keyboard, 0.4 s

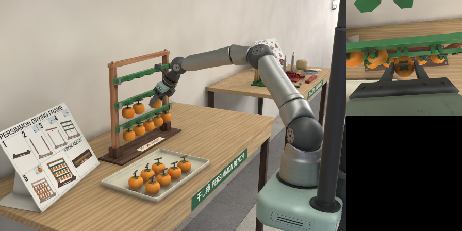R -85 495 1819, -49 82 29, 50 0 87, 52. Base. Camera 714, 0 29 96, 100 0 0

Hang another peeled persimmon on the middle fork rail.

> a18 f3 w9 k1 x2
